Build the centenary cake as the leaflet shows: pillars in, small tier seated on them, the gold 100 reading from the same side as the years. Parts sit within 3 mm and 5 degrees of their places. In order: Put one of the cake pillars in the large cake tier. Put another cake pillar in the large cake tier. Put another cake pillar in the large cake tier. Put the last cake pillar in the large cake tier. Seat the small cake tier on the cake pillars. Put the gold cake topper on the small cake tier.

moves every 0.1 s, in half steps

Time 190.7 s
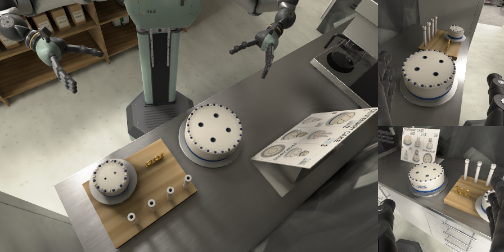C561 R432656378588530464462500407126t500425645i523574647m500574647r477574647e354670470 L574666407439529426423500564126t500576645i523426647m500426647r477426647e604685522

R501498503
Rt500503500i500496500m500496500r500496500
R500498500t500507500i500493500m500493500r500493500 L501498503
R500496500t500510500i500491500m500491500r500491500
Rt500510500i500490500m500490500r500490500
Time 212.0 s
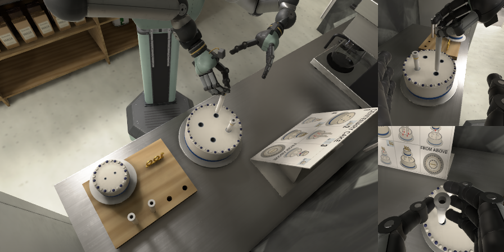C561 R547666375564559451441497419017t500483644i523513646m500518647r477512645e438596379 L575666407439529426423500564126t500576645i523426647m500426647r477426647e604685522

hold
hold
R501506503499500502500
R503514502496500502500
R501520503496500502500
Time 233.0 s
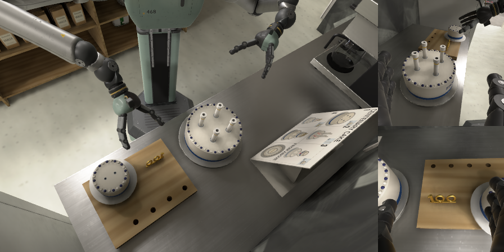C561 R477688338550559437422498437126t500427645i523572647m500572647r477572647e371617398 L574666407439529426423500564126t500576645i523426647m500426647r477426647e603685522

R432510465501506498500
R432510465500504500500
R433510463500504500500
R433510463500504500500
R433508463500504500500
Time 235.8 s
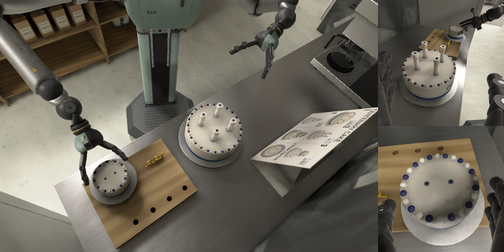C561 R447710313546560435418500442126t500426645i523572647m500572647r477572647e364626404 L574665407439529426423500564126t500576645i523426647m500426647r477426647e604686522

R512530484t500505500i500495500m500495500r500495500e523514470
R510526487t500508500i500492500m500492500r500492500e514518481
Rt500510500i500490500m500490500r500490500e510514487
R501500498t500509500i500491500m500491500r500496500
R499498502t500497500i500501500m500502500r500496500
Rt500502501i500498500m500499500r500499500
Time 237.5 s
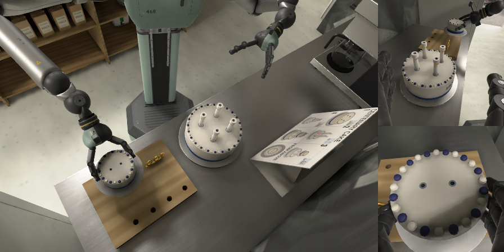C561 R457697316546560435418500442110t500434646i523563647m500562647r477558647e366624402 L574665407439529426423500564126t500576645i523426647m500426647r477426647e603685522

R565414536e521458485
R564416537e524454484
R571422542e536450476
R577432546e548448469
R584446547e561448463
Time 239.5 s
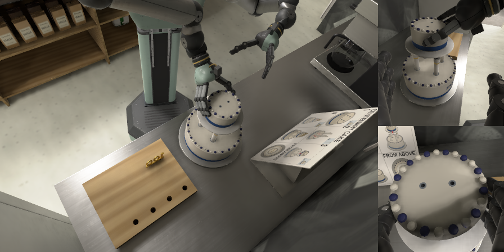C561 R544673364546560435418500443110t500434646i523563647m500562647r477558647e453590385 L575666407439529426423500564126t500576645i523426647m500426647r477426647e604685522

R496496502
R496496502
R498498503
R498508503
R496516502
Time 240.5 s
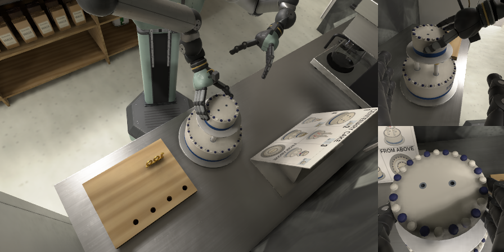C561 R544680364547559435419501442110t500434646i523563647m500562647r477558647e455594383 L575666407439529426423500564126t500576645i523426647m500426647r477426647e603685522

hold
R496500502
hold
R497500501500500500500t500518503i500490502m500490502r500492501
Rt500506502i500497501m500497501r500497501
Rt500499500i500501500m500501500r500501500
hold
Ri500501500m500501500r500501500
Rt500500501i500501500m500501500r500501500
Rt500498500i500503500m500503500r500503500
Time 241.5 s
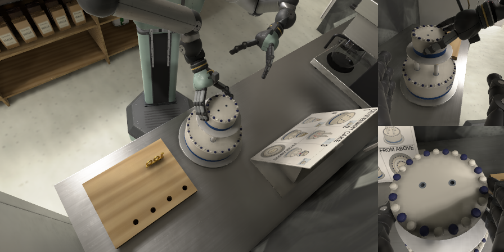C561 R544680364547559435419501442115t500431645i523566647m500564647r477560647e455594383 L575666407439529426423500564126t500576645i523426647m500426647r477426647e603685522

Rt500494500i500506500m500506500r500509500
Rm500506500r500509500
Rt500498500i500502500r500507500
R497498505
R489494514t500500499i500501500m500501500r500502500
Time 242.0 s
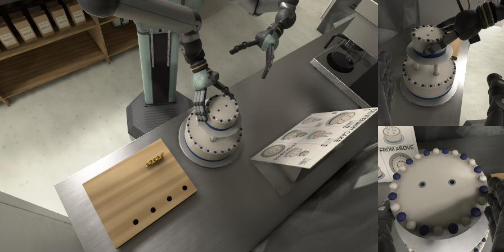C561 R543680364547559435419501442126t500427645i523571647m500571647r477571647e455594383 L575666407439529426423500564126t500576645i523426647m500426647r477426647e603685522

R478488528t500499500i500501500
R462480549
R450476561502500501500t500502500i500498500m500498500r500499500
R432480549t500507500i500495500m500494500r500496500
R415490523501502503500t500509500i500492500m500491500r500492500
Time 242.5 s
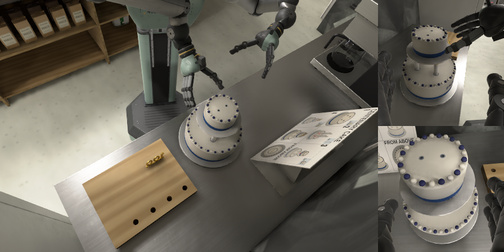C561 R530676376547560435419501442119t500431645i523568647m500567647r477569647e452588386 L575666407439529426423500564126t500576645i523426647m500426647r477426647e603685522

R412506483t500510500i500490500m500490500r500490500
R416520450503500502500t500509500i500489500m500490500r500490500e385526469
R420530436t500507500i500496500m500496500r500491500
R423532438502500501500t500506500i500496500m500496500r500497500
R424538441502500501500t500502500i500497500m500497500r500497500
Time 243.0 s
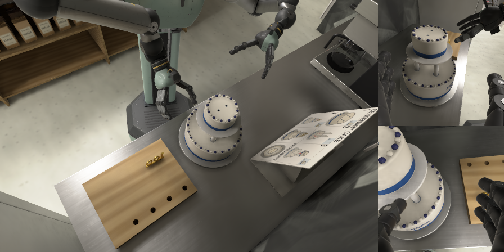C561 R508683361546562436418500442097t500442646i523558647m500557647r477557647e422596380 L574666407439529426423500564126t500576645i523426647m500426647r477426647e603685522

R426540445502500501500t500500499r500498499
R428546446t500501499
R429552444501500503500t500501500i500499500m500499500r500501500e385570525
R431552445t500507500i500496500m500496500r500498500e402562533
R434554447502498501500t500499500i500501500m500501500r500499500e414558536
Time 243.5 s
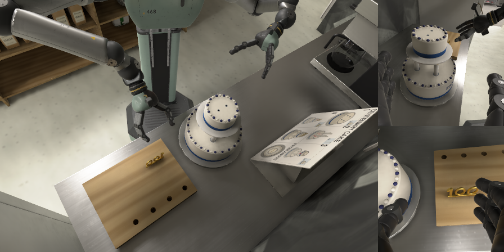C561 R489697345544564437418500443091t500445645i523554647m500553647r477555647e389615384 L574666407439529426423500564126t500576645i523426647m500426647r477426647e603685522

R440558456t500500499i500501500m500501500r500499500
R451560462t500499500i500501500r500501500
R470550479
R488536493
R497518501
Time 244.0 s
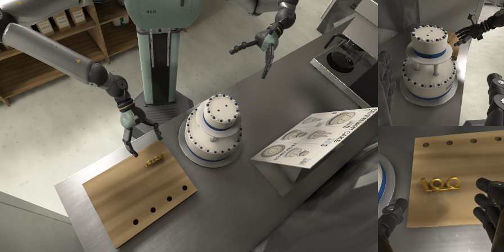C561 R481710338545564438419500442093t500444645i523555647m500555647r477555647e379627389 L574666407439529426423500564126t500576645i523426647m500426647r477426647e603685522

hold
hold
hold
R508506491i500499500m500499500r500499500
R516514482
R519520477
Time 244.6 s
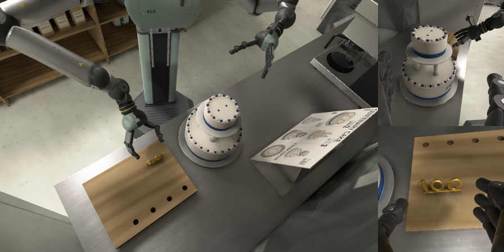C561 R483712336545564438419500442093t500444645i523554647m500554647r477554647e381628387 L574666407439529426423500564126t500576645i523426647m500426647r477426647e603685522

R520520475
R519522477
R515520479t500502500i500499500m500499500r500499500
R511518483t500505500i500495500m500495500r500495500
R508514486t500508500i500492500m500492500r500492500
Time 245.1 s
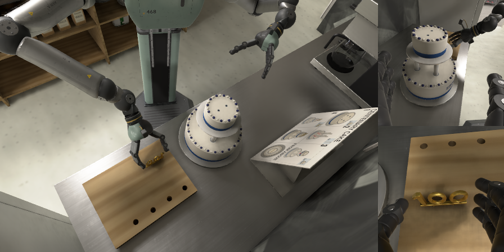C561 R488718330545564438419500442090t500445645i523553647m500553647r477553647e388631383 L574666407439529426423500564126t500576645i523426647m500426647r477426647e603685522

R504508493t500511500i500490500m500489500r500489500e515498491
Ri500489500m500489500r500489500e509496494
Rt500507500i500495500m500495500r500495500
R499498502t500493500i500495500m500501500r500496500
Rt500499500i500499500m500497500r500499500
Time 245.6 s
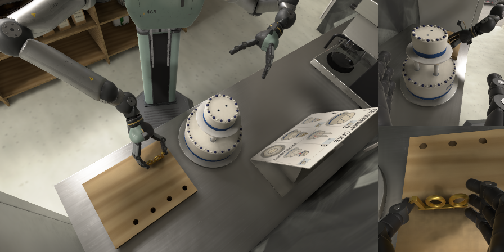C561 R488719328545564438419500442075t500452645i523541647m500545647r477541647e390631382 L574666407439529426423500564126t500576645i523426647m500426647r477426647e603685522

Rt500505500i500497500m500494500r500496500
Rt500512499i500495499m500492499r500495499
hold
Rt500513499i500493499m500488499r500493499
Rt500513499i500494500m500485499r500493500
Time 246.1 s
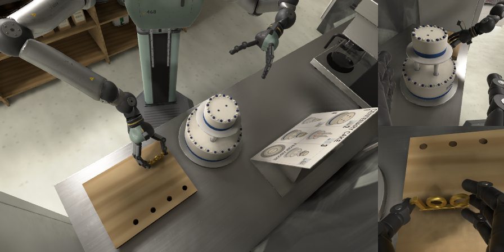C561 R489719328545564438419500442072t500455645i523535646m500545646r477535646e390631382 L574666407439529426423500564126t500576645i523426647m500426647r477426647e603685522

Ri500494500m500484499r500494500
Rm500485499r500496500
Rt500509499i500499500m500486499r500499500
R494498501t500507500i500501500m500488500r500501500
Rt500505500i500503500m500489500r500503500
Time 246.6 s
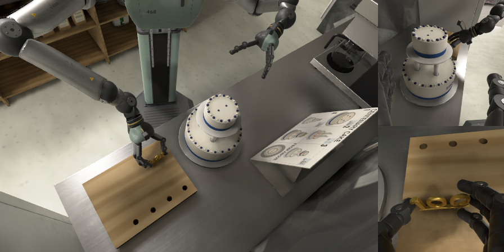C561 R488719328545564438419500442072t500455645i523530646m500545646r477530646e389631382 L575666407439529426423500564126t500576645i523426647m500426647r477426647e603685522

Rt500504500m500490500
Rt500504500i500503501
Rt500506500i500501500m500488499
R497490501t500509500i500499500m500487499r500499500
R497472501t500511499i500498499m500487499r500498500
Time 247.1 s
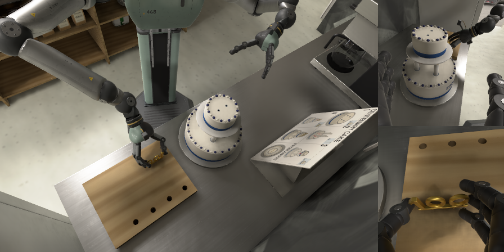C561 R488718328545564438419500442072t500454645i523533646m500544647r477532646e389631382 L574666407439529426423500564126t500576645i523426647m500426647r477426647e603685522

R501446503i500498500
R504422505
R512404507t500509500m500488499
R522402514t500507500i500501500m500489499r500501500
R529400518t500506500e524436499
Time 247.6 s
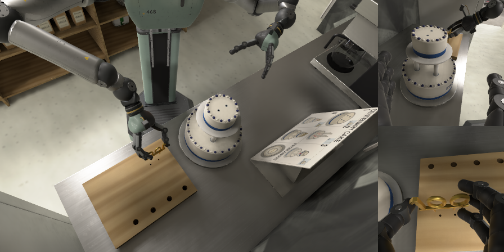C561 R491697330545564437419500442072t500455645i523531646m500545647r477531646e388620384 L574666407439529426423500564126t500576645i523426647m500426647r477426647e603685522

R533398518t500505500i500502500r500502500e531428500
R533400518m500490499e531432503
R534400521501500498500e532436506
R536402522t500507500i500499500m500488499r500500501
R542406526t500508500m500487499r500499500
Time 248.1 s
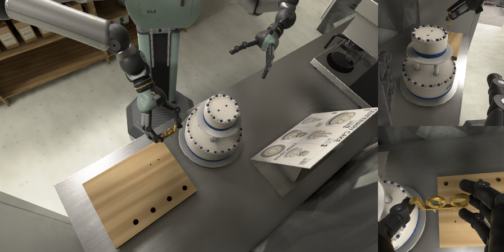C561 R500670335545564438419501442072t500454645i523533646m500545646r477532646e395601385 L574666407439529426423500564126t500576645i523426647m500426647r477426647e603685522

R553418533
R566432538
R579448544500502500500m500489500e589444501
R586468551e600452501
R590484556e606464500
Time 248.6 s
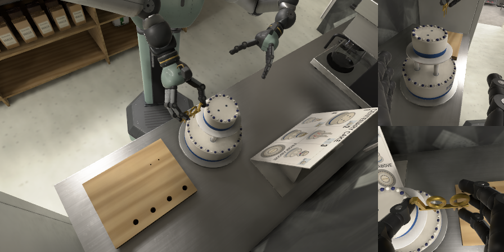C561 R519654346545564437418501443072t500455645i523532646m500545647r477531646e416586386 L575666407439529426423500564126t500576645i523426647m500426647r477426647e603685522

R591492554t500506500i500501500e607474503
R586498551r500501500e603480508
R580502550e599488512
R566504541499500497500m500488499e582494511
R543508529t500507500m500487499
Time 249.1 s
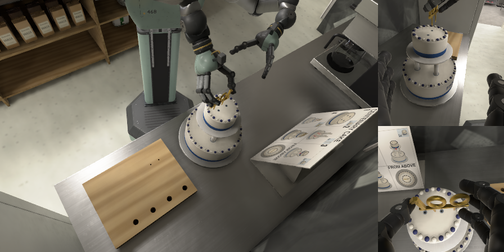C561 R542654359545564437418501443072t500455645i523533646m500545647r477532646e443581388 L575666407439529426423500564126t500576645i523426647m500426647r477426647e603685522

R523508516i500499500r500499500
R506504509t500508500
Rm500487499
hold
Rm500488499
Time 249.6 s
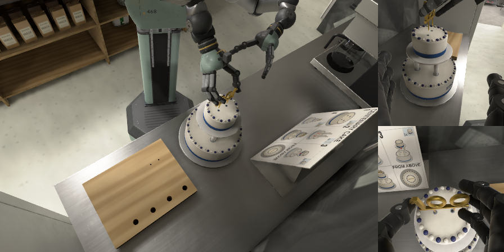C561 R546656362545563437418502443072t500455645i523532646m500545647r477531646e447582389 L574666407439529426423500564126t500576645i523426647m500426647r477426647e603685522

hold
hold
R499506502t500506500m500489499
R499514502501500498500
R499516502i500501500r500501500
R499512502499500497500m500488499
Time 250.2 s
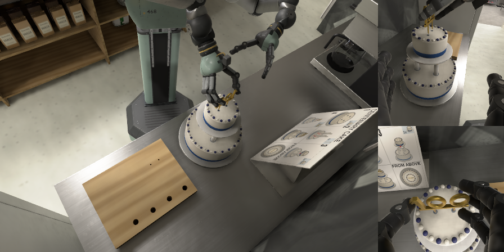C561 R546659361546563438418503443072t500454645i523532646m500545647r477531646e448583388 L575666407439529426423500564126t500576645i523426647m500426647r477426647e603685522

R498512503t500507500
R498512503m500487499
R497516501t500508499i500499500r500499500
R497522501
R496526502
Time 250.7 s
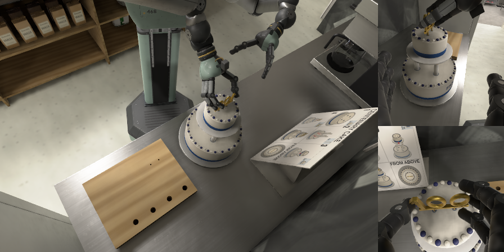C561 R546664361546563437418503443072t500455645i523532646m500545647r477531646e449586387 L575666407439529426423500564126t500576645i523426647m500426647r477426647e603685522

R496524502t500508500m500488499
R496512502t500507500m500489499
Rt500506500i500501500r500501500
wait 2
Rt500504500m500492500
Rt500502500m500497500r500500501
Rt500499500m500501500r500501500
hold
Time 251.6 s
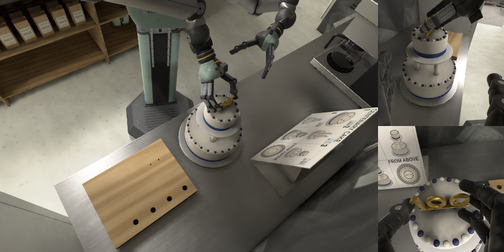C561 R546666361546563437418503443075t500453645i523533646m500546647r477531646e450587386 L575666407439529426423500564126t500576645i523426647m500426647r477426647e603685522

Rt500499500i500501500r500502500
Rt500499500i500502500m500501500
Rt500497500i500504500m500503500r500505500
Rt500493500i500509500m500507500r500512500
R497500501t500491500i500516500m500509500r500522500
Rt500493500i500515501m500506500r500525500
Rt500497500m500502500r500524499
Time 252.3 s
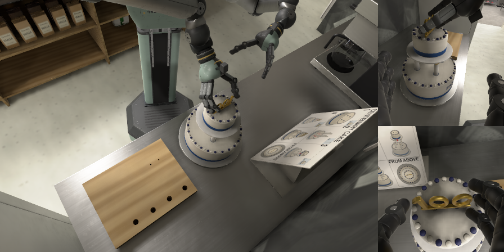C561 R546666362546563437418503443091t500445645i523547647m500555647r477546646e450587386 L575666407439529426423500564126t500576645i523426647m500426647r477426647e603685522

Rt500501500i500505500m500499500r500519499
Rm500498500r500513499
Rm500498500r500507500
R496498502t500498500i500502500m500499500
R492486509t500494500i500506500m500504500r500497501
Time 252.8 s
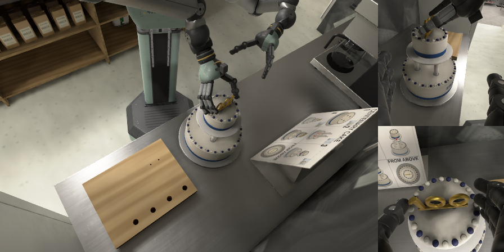C561 R546666361546563437418503443089t500446645i523552647m500553647r477565645e450587386 L575666407439529426423500564126t500576645i523426647m500426647r477426647e603685522

R486470519r500494501
R475452532m500504500r500494501
R467440545
R461438551
R462442549r500499500
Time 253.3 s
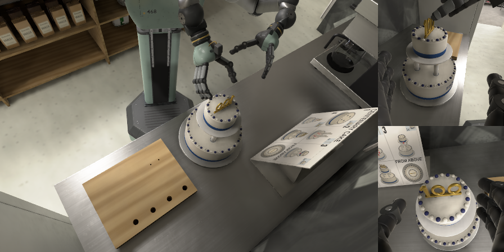C561 R540654371546563437418503443099t500441645i523558647m500558647r477559646e444579391 L575666407439529426423500564126t500576645i523426647m500426647r477426647e603685522

R471458539
R480472525
R491486511
Re500492507
hold
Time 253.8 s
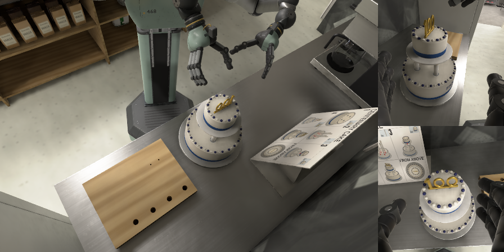C561 R535648376546563437418503443099t500441645i523558647m500558647r477558646e440574395 L575666407439529426423500564126t500576645i523426647m500426647r477426647e603685522

hold
hold
hold
R495498504
hold
R498498503
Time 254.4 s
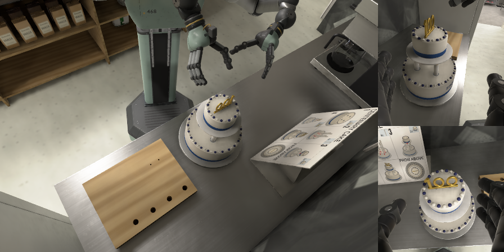C561 R535648376546563437418503443099t500441645i523558647m500558647r477558646e440573395 L575666407439529426423500564126t500576645i523426647m500426647r477426647e603685522

hold
hold
hold
hold
hold
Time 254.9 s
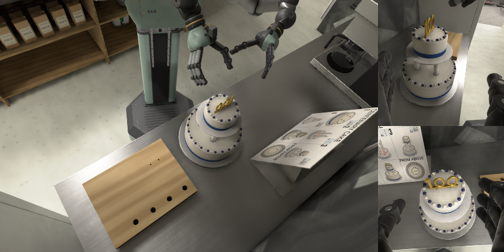C561 R535648376546563437418503443099t500441645i523558647m500558647r477558646e441573395 L575666407439529426423500564126t500576645i523426647m500426647r477426647e603685522

hold
hold
hold
hold
hold
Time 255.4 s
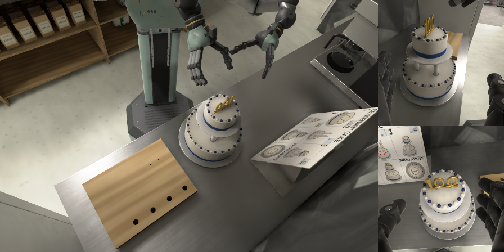C561 R535648376546563437418503443099t500441645i523558647m500558647r477558646e441573395 L575666407439529426423500564126t500576645i523426647m500426647r477426647e603685522

done
